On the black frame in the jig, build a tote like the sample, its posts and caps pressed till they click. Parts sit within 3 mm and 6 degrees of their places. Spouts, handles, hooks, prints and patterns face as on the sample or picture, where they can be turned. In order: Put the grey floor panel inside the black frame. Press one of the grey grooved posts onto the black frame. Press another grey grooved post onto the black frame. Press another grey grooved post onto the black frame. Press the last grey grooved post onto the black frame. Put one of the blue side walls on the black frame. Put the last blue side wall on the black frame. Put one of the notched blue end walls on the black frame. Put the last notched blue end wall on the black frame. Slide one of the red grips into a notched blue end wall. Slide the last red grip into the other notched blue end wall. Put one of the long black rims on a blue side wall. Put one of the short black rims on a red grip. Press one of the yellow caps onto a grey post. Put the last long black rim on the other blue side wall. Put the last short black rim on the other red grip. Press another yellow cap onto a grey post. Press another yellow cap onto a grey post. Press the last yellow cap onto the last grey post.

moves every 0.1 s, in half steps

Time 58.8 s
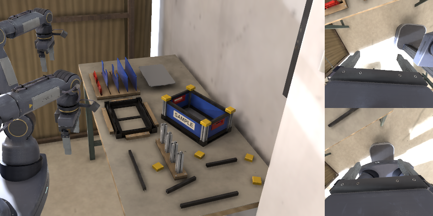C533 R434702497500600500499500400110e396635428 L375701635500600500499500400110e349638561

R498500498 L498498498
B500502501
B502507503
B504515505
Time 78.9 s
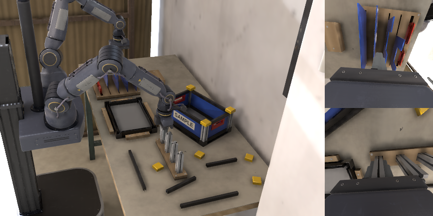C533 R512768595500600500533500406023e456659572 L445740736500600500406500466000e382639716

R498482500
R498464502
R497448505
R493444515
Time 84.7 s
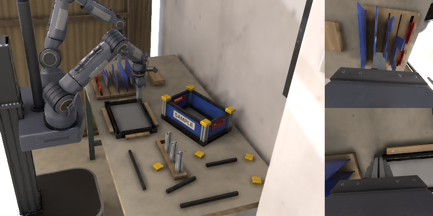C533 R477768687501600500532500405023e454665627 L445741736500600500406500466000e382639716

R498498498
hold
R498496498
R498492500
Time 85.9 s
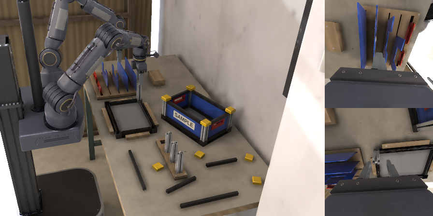C533 R479744683500600500532500405044e448654617 L445741736500600500406500466000e382639716

R533474405
R534484399
R536492399
R537494397
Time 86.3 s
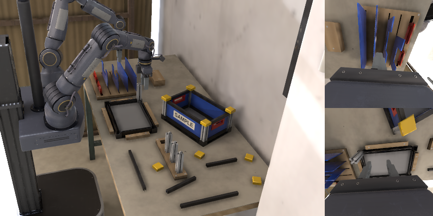C533 R487740661500600500532500405044e447649601 L445741736500600500406500466000e382639716

R534496401500498500500e500494437
R536498399
R537500397
R534502401
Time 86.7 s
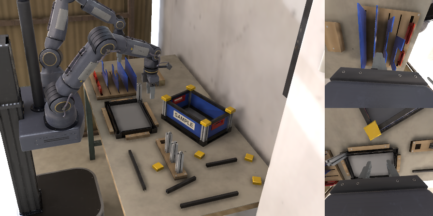C533 R495739639500600501533500406044e446647588 L445741736500600500406500466000e382639716

R534502401
R536502399
R536502399
R536502399
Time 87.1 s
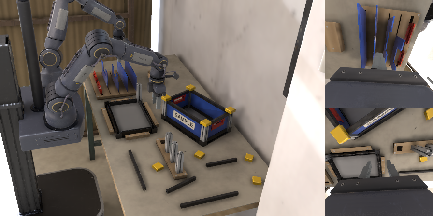C533 R504740617500600501533500406044e444647578 L445741736500600500406500466000e382639716

R536502399
R536502401
R536504401
R534508403
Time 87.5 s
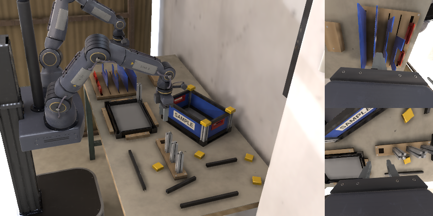C533 R511741598500600501533500406044e445649571 L445740736500600500406500466000e382639716

R533518409
R527532424
R516554452
R506574481
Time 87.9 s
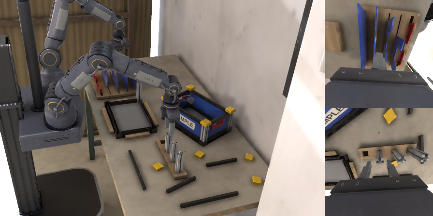C533 R518749579500600501533501406044e449654567 L445740736500600500406500466000e382639716

R499584496
R498580500
R498562502
R498536502
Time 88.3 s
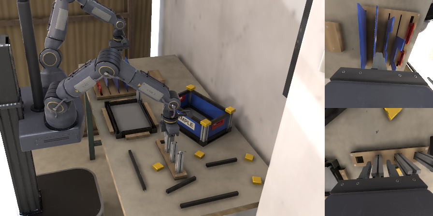C533 R518766578500600500533500406044e456660567 L445740736500600500406500466000e382639716

R498514500
R498504500
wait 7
R498498502
hold
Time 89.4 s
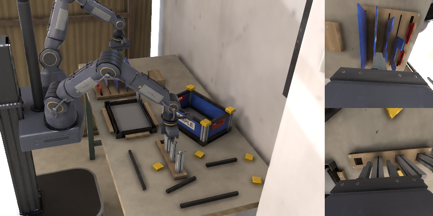C533 R518768578500600500533500406044e457661567 L445740736500600500406500466000e382639716

R498498502
hold
hold
R498498500500500500460
R498498500500500500460
R498498500500500500460
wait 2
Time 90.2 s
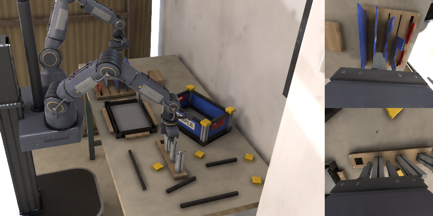C533 R518768578500600500533500406035e457661567 L445740736500600500406500466000e382639716

R498498502500500500460
R498498502500500500472
hold
R498496500
R498484500
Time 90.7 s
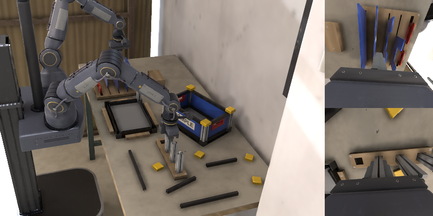C533 R518768579500600500533500406023e457661567 L445740736500600500406500466000e382639716

R498468500
R497452504
R490444508e476478495
R471452531
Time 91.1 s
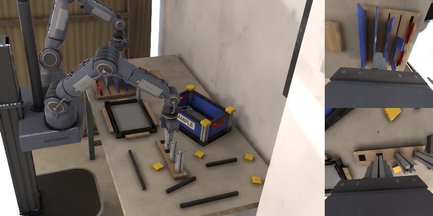C533 R518758579500600500533500406023e453657567 L445740736500600500406500466000e382639716

R451466551
R439478569
R434486577
R429492578
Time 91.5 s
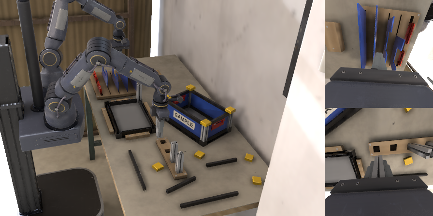C533 R505753593500600500533500406023e445650570 L445741736500600500406500466000e382639716

R430494576
R429496578
R431498578
R429500578
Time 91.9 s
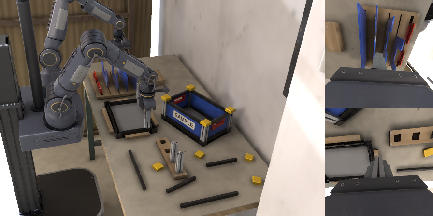C533 R492753609500600500533500406023e440645575 L445740736500600500406500466000e382639716

R432498576
R429498578
R432500576
R429500578
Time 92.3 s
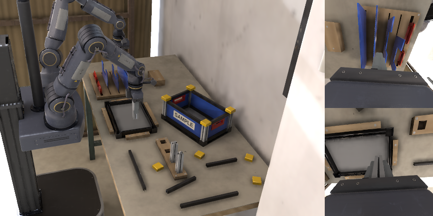C533 R475753628500600500533500406023e438643582 L445741736500600500406500466000e382639716

R429500578
R432500576
R432500576
R432502576
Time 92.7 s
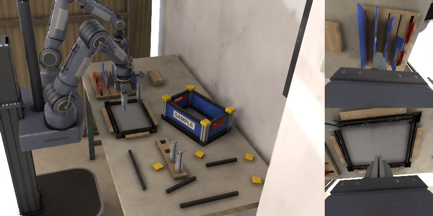C533 R460753645500600500533500406023e437642592 L445741736500600500406500466000e382639716

R432502576e504506554
R431502578
R432502576
R435504569
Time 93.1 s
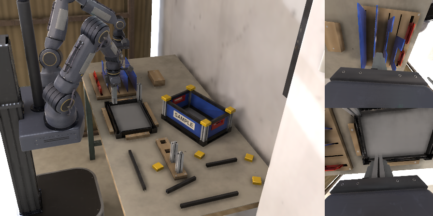C533 R445754662500600500533500406023e437643605 L445741736500600500406500466000e382639716

R445506558
R462508539
R477508524
R490504510
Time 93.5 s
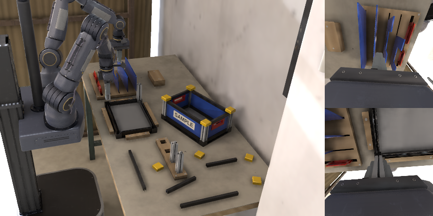C533 R436756672500600500533500406023e435644615 L445741736500600500406500466000e382639716

hold
hold
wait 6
R499500496
hold
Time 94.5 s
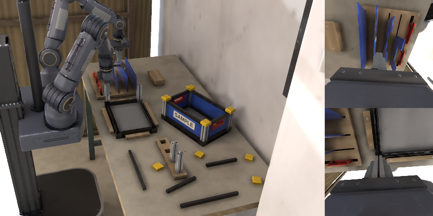C533 R436756673500600500533500406023e435644615 L445741736500600500406500466000e382639716

hold
R500498498
hold
R498502498
R498516498
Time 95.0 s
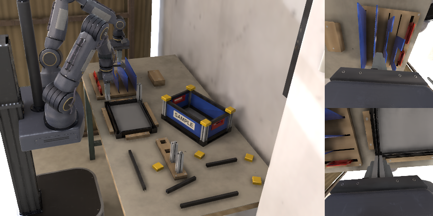C533 R436756672500600500533500406023e435644615 L445741736500600500406500466000e382639716

R498530498500502500500
R498534498
R498530498
R498528498
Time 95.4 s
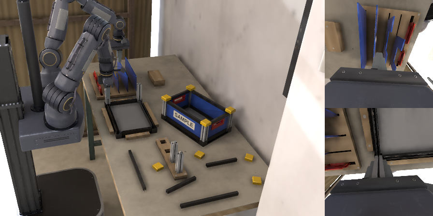C533 R436763672500600500532500405024e436647619 L445741736500600500406500466000e382639716

R498528498500500498500
R500528498
R498526498
R500526498
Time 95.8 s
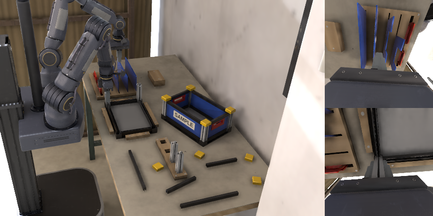C533 R436768672500600500532500405023e437648623 L445740736500600500406500466000e382639716

R500530498
R500532498
R500528498
R500516498
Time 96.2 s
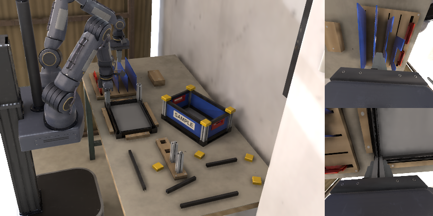C533 R436768672501600500532500405023e437649623 L445741736500600500406500466000e382639716

R500504498
R498502498
hold
hold
hold
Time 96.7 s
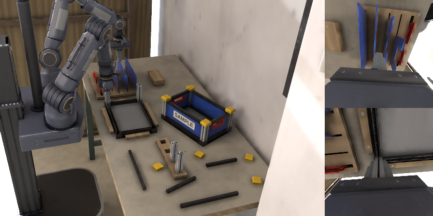C533 R436768672501600500532500405023e437648623 L445741736500600500406500466000e382639716

R500500498500500500521
hold
R500498498
hold
R498496498
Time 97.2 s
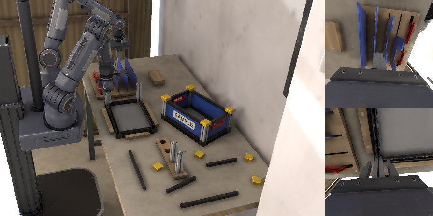C533 R436768672501600500532500405044e437648623 L445741736500600500406500466000e382639716

R498492498
R498480500
R498464500e503490474
R498436498e496480456
